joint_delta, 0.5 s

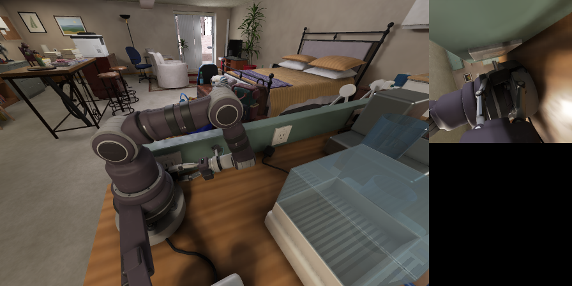R joints 21 69 2 98 -48 80 -45, 90 37 71, -82 45 -34, 36 -5 -93, 43. Camera 43 -264 401, 39 70 -60, 87 -49 0

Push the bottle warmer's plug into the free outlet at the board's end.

R427518536463538535549491
